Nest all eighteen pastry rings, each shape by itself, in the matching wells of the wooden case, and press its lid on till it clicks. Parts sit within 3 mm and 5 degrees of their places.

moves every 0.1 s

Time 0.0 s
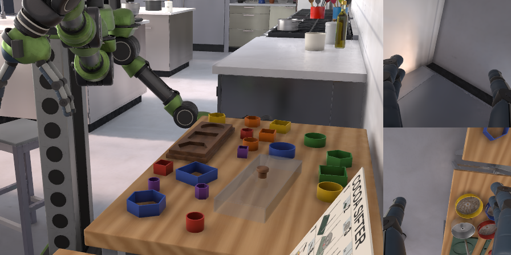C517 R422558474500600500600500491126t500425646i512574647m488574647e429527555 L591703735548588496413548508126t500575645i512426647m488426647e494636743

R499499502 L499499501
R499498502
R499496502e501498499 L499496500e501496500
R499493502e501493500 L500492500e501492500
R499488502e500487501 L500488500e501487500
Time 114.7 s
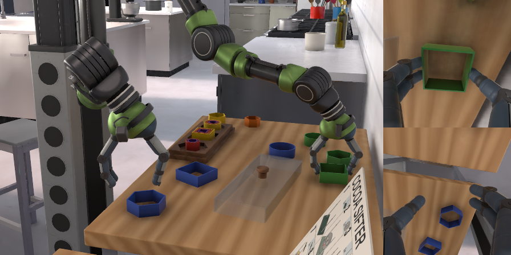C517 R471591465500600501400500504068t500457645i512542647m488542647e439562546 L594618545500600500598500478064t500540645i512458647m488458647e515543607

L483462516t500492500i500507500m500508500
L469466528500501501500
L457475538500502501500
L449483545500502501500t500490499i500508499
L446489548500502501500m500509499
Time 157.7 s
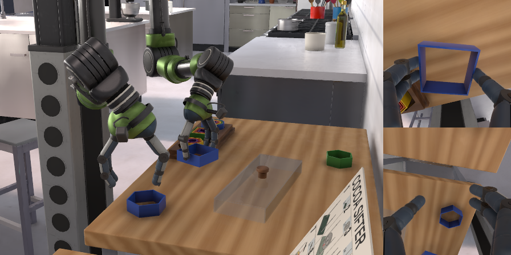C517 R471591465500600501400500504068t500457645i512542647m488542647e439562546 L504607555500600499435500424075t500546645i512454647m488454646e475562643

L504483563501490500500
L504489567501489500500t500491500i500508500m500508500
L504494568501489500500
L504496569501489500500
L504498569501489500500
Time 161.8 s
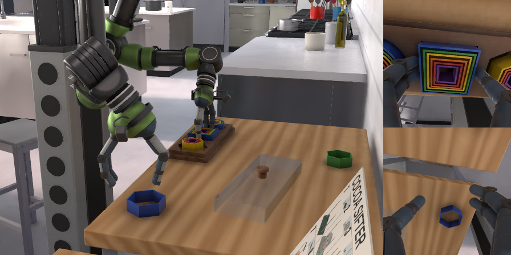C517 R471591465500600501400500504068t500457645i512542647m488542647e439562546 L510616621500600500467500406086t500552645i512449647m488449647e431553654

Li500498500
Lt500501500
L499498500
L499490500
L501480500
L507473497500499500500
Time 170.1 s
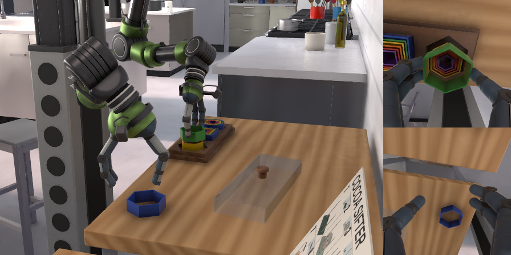C517 R471591465500600501400500504068t500457645i512542647m488542647e439562546 L501607596500600500468500405065t500542645i512459646m488459647e446554673

L500508502
L500512501
L500517500
L500520500
L499518501
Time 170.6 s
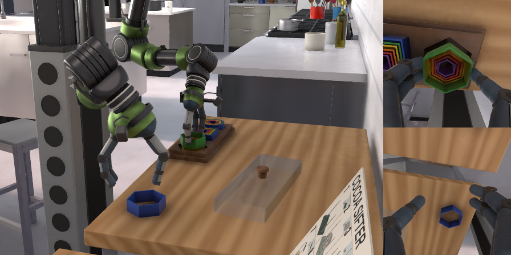C517 R471591465500600501400500504068t500457645i512542647m488542647e439562546 L501613596498600501468501405065t500542645i512459646m488459647e446555672

L499514501
L499509501
L500505500t500493500i500506500m500506500
Lt500498500i500502500m500502500
Lt500501500i500499500m500499500
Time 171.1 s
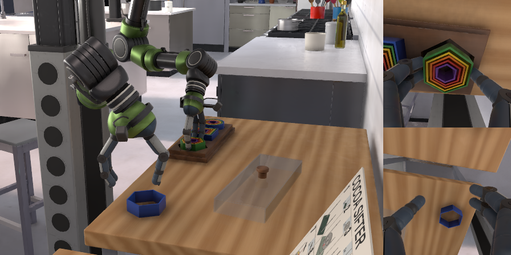C517 R471591465500600501400500504068t500457645i512542647m488542647e439562546 L501616596498600501468501405067t500543645i512458647m488458647e446555672

Lt500502500i500498500m500498500
L499500501t500503500i500497500m500496500
Lt500504500i500496500m500495500
Lt500506500i500494500m500495500
hold
Li500497500
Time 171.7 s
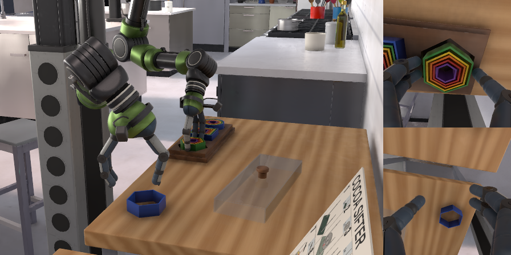C517 R471591465500600501400500504068t500457645i512542647m488542647e439562546 L501616596498600501468501405079t500549645i512452647m488453647e446555673

hold
L500498500
L500490501
L499480499500501500500
L497473492500502500500
L494471482500503500500t500504500i500496500m500495500
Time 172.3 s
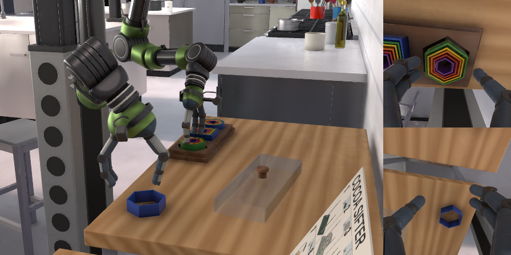C517 R471591465500600501400500504068t500457645i512542647m488542647e439562546 L500610594498600501466501406081t500550645i512452647m488452647e447555673

L489479465500505499500t500506500i500493500m500493500
L485489450500507499500t500506500i500494500
L482496439499509499500
L480499435499510500500
L479501434498510500500
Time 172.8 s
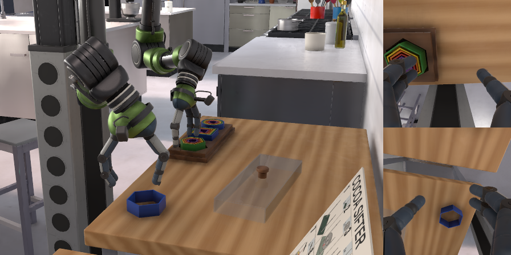C517 R471591465500600501400500504068t500457645i512542647m488542647e439562546 L494606573500600501456501410093t500556645i512445647m488446647e462560666

L479501434499510500500
L479502435499510500500
L480502435499510500500
L480502435499510501500
L480502435499510501500
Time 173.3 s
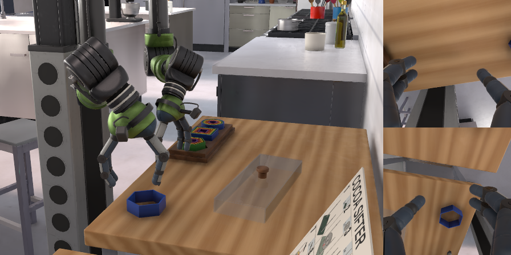C517 R471591465500600501400500504068t500457645i512542647m488542647e439562546 L485607545500600501443501418093t500556645i512445647m488446647e473563645

L479503435499510501500
L479504435499510500500
L480505436499509500500
L480506437499509500500
L482506442499509500500
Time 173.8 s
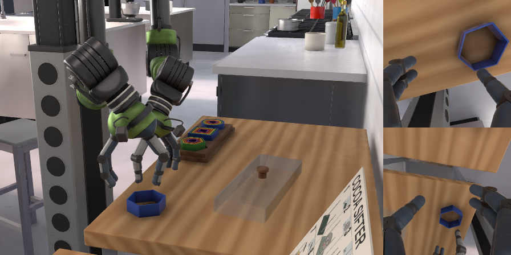C517 R471591465500600501400500504068t500457645i512542647m488542647e439562546 L477610518500600501433501426093t500556645i512445647m488446647e477558618

L483507448499508500500
L487506460499506501500
L491505472499504501500
L495503485
L498501494499501500500
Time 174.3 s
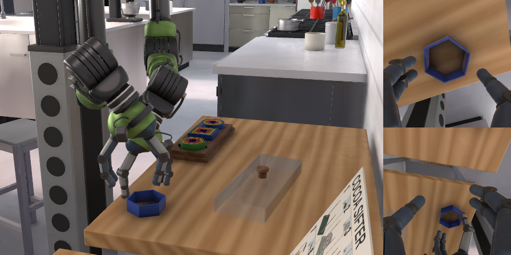C517 R471591465500600501400500504068t500457645i512542647m488542647e439562546 L472612503500600501427501431093t500556645i512445647m488446647e477551601

hold
hold
hold
L501507502
L502513503
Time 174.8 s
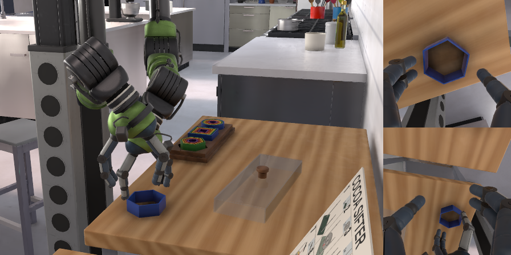C517 R471591465500600501400500504068t500457645i512542647m488542647e439562546 L472613503500600501427500431093t500556645i512445647m488446647e477551601

L502519503
L501518502499499500500t500498500i500502500m500502500
L500515502t500495500i500503500m500503500
L500510501t500498500i500502500m500502500
Lt500494500i500505500m500504500
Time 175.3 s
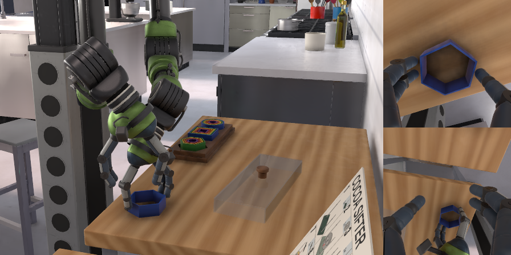C517 R471591465500600501400500504068t500457645i512542647m488542647e439562546 L473620504500600500428500431088t500553645i512447647m488447647e477551601

L499501501t500501500i500501500m500500499
Li500499500
Lt500496500i500504500m500503500
Lm500506500
hold
Lt500499500i500501500m500501500
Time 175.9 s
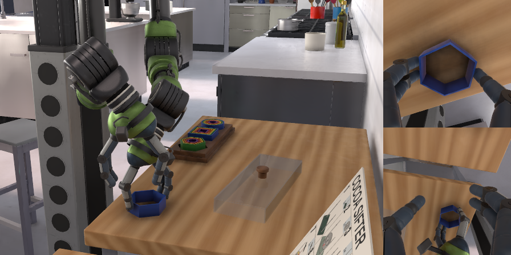C517 R471591465500600501400500504068t500457645i512542647m488542647e439562546 L473620504500600500428500431079t500548645i512452647m488452646e477551601

Lt500493500i500505500m500505500
Lt500484499i500511500m500511500
L500498501t500479497i500516499m500516499
L500490501t500482498i500514499m500514499
L500479502t500485498
L502468509500499500500t500489500i500511500m500511500
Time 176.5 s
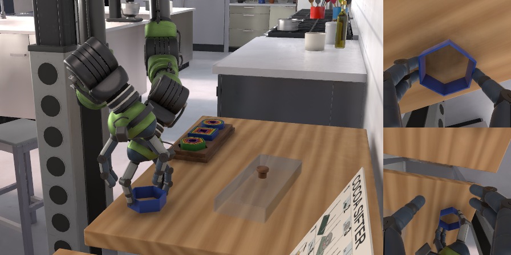C517 R471591465500600501400500504068t500457645i512542647m488542647e439562546 L473616504500600500428500431074t500545645i512453647m488453646e477551602

L505462519500497500500t500492500i500509500m500509500
L510465536500495500500t500493500i500507500m500507500
L513473551501493500500t500493500m500506500
L516482561501491500500m500507500
L518488565501490500500
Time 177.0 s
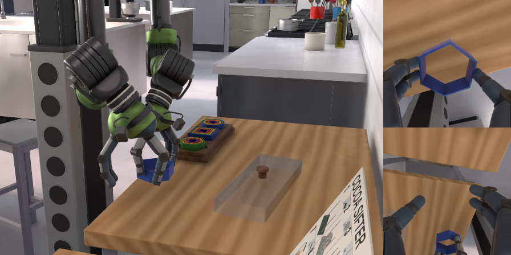C517 R471591465500600501400500504068t500457645i512542647m488542647e439562546 L478604521500600500434499425075t500546645i512454647m488454646e477558617

L518492566501490500500t500492500i500507500
L519494567501490500500t500491500i500508500
L518496567501490499500m500508500
L518498568501490499500
L518499567501490499500
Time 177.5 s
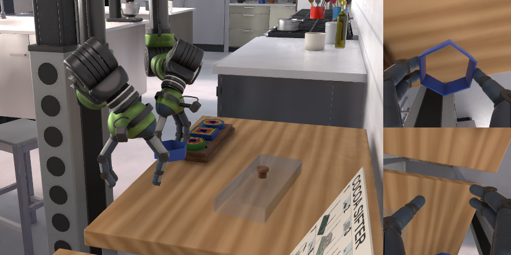C517 R471591465500600501400500504068t500457645i512542647m488542647e439562546 L486602548500600500446500416075t500546645i512454647m488454646e474562642

L519500567500491500500
L519501567500491500500
L518503567500490500500
L518504566501490500500
L518505565501490499500
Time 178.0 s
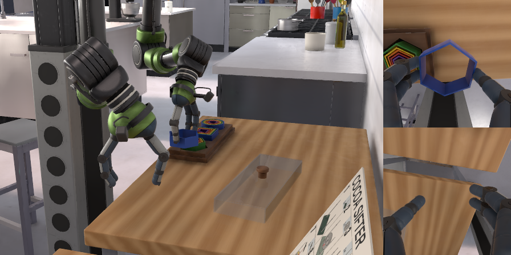C517 R471591465500600501400500504068t500457645i512542647m488542647e439562546 L495603576499600499458499409075t500546645i512454647m488454646e463560665

L516507561501491499500
L514508554501492499500
L511508542501494499500
L508506529501496500500
L505504516
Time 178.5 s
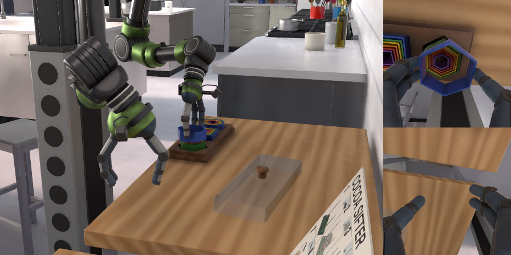C517 R471591465500600501400500504068t500457645i512542647m488542647e439562546 L500606594500600500467500406075t500546645i512454647m488454646e447555673

L502502508
hold
hold
hold
L500501501
L500503502
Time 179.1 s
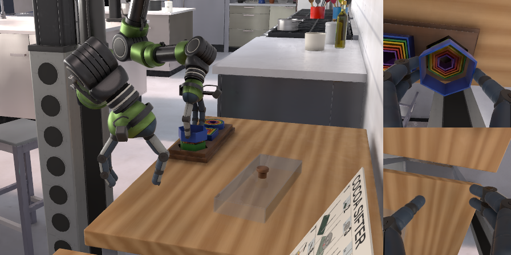C517 R471591465500600501400500504068t500457645i512542647m488542647e439562546 L501607596500600500467500406075t500546645i512454647m488454646e446554673

L500508502
L500513502
L500518501
L499521501
L499518501
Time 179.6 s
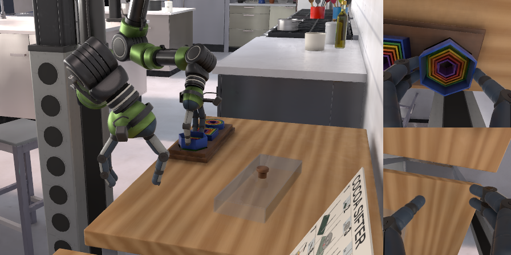C517 R471591465500600501400500504068t500457645i512542647m488542647e439562546 L501613596499600501467500406075t500546645i512454647m488454646e446554673

L499514501
L500509501
L500506500t500493500i500506500m500506500
Lt500498500i500502500m500502500
Lt500501500i500499500m500499500
Lt500502500i500498500m500498500
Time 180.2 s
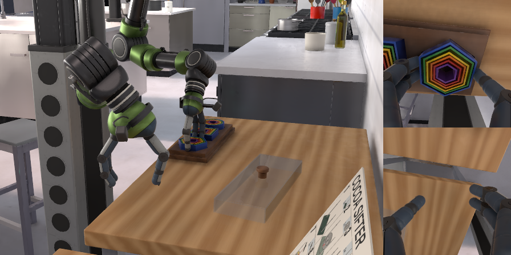C517 R471591465500600501400500504068t500457645i512542647m488542647e439562546 L501616596500600500467500406078t500548645i512452647m488452646e446554673

Lt500503500i500497500m500497500
Lt500504500i500496500m500496500
Lt500506500i500495500m500495500
hold
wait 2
L499498501
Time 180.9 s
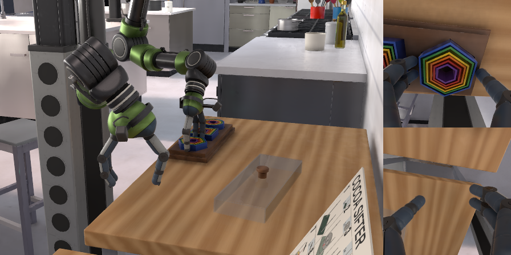C517 R471591465500600501400500504068t500457645i512542647m488542647e439562546 L501616596500600500467500406090t500554645i512447647m488447647e446554673

L499490501
L500480500
L503471495
L508467487t500495500i500504500m500504500
L517473473500501500500t500488500i500512500m500512500
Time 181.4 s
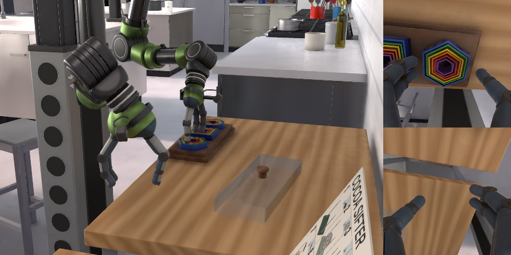C517 R471591465500600501400500504068t500457645i512542647m488542647e439562546 L501608594500600500467500406089t500554645i512448647m488447646e447555672

L526483460500502500500t500488500m500512500
L532491450t500488500i500512500m500512500
L535495446500502500500t500488500i500512500m500512500
L535496445500502500500t500497500i500502500m500502500
L535497446499502500500t500487498i500510499m500510499
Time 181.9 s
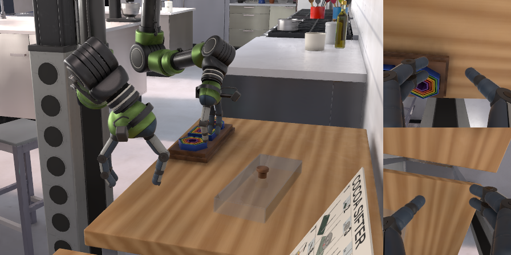C517 R471591465500600501400500504068t500457645i512542647m488542647e439562546 L514604575500600501465501406055t500537645i512464647m488464647e465562655

L534497446499502500500t500496500i500505500m500505500
L534498446499503500500t500488498i500510499m500509499
L534498446t500501501i500501500m500501500
L534498446499502499500
L534498446499502499500
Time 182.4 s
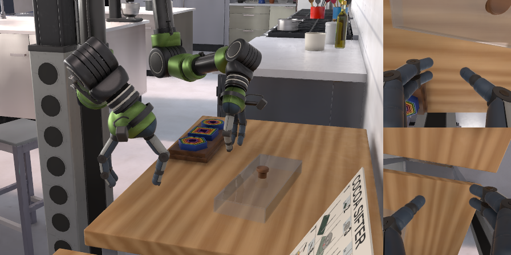C517 R471591465500600501400500504068t500457645i512542647m488542647e439562546 L529603552499600501462500408043t500530645i512470646m488470646e482561634

L533498447499502499500
L531498451500502500500
L528498457500502500500
L522498467
L515499477499501499500
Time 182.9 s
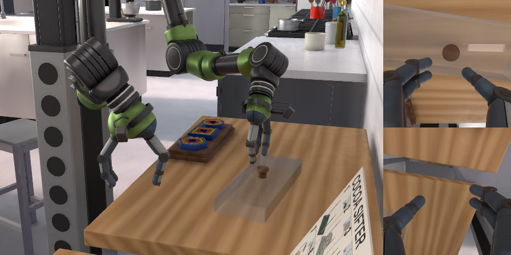C517 R471591465500600501400500504068t500457645i512542647m488542647e439562546 L541603531499600501459501409045t500532646i512469646m488469646e496554615

L508499488
hold
hold
hold
hold
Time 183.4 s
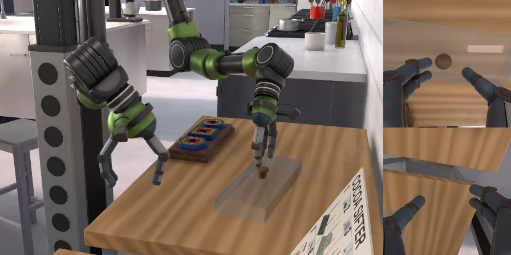C517 R471591465500600501400500504068t500457645i512542647m488542647e439562546 L543603528500600500459500409045t500532646i512469646m488469646e498553613

L501509502
L503518504
L502525504
L501525503t500498500i500502500m500502500
L500521502t500495499i500503500m500503500
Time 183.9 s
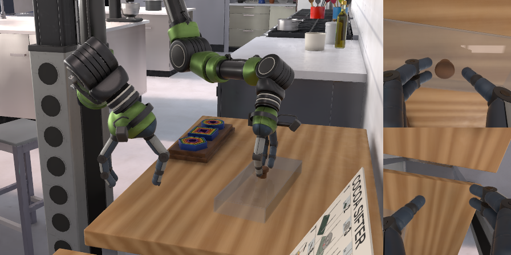C517 R471591465500600501400500504068t500457645i512542647m488542647e439562546 L544610529500600501459500409045t500532646i512469646m488469646e498553613

L500514502t500498500i500502500
Lt500494499i500504500m500504500
Lt500501500i500501500m500500501
L499500501
Lt500497500i500503500m500503500
Lt500489501i500511501m500512500
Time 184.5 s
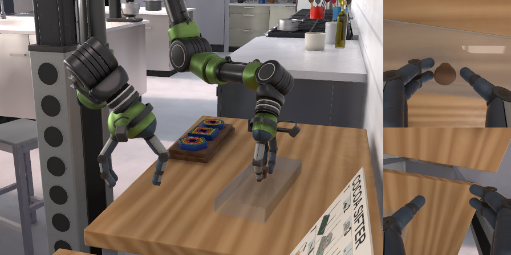C517 R471591465500600501400500504068t500457645i512542647m488542647e439562546 L544614529500600500459500409039t500528645i512473646m488472647e498553613

Lm500513500
Lt500493500i500508500m500508500
Lt500491497i500508498m500508498
Lt500482491i500514494m500515494
L500498501t500484493i500512495m500513495
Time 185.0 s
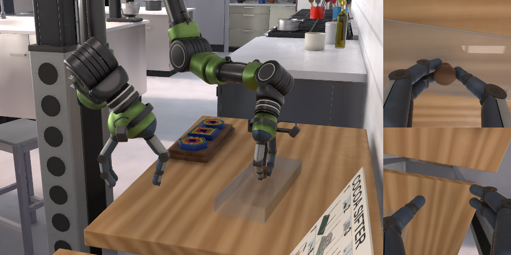C517 R471591465500600501400500504068t500457645i512542647m488542647e439562546 L544614529500600500459500409015t500516644i512485646m488483646e498553613

L500488501t500487495i500509497
L499477502t500487495i500509497m500512496
L497463506t500486494i500510496
L494455514m500513495
L488458531500499500500t500485493i500512495m500515494
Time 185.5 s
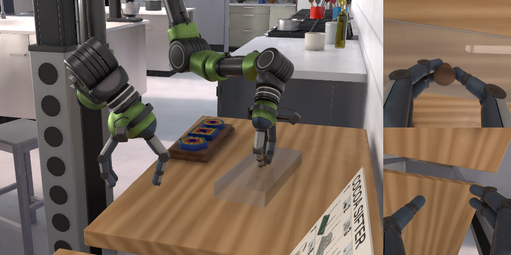C517 R471591465500600501400500504068t500457645i512542647m488542647e439562546 L544604530500600500459500409013t500515644i512485646m488484646e498554614

L482468548500498500500t500483492i500514494m500516493
L476479560t500482492i500515494m500517493
L474485565500497501500t500482492m500518493
L473490567t500481492i500516494
L473493567501497501500
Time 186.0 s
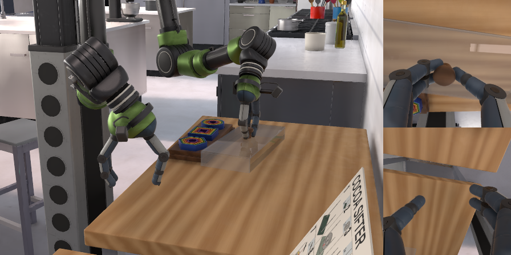C517 R471591465500600501400500504068t500457645i512542647m488542647e439562546 L536595550500600499461499408012t500514643i512486645m488484646e486560632

L473495568501497500500t500482492
L473497568
L472498568501498500500
L472500567501498500500t500484493i500514494m500517493
L472501568501497501500
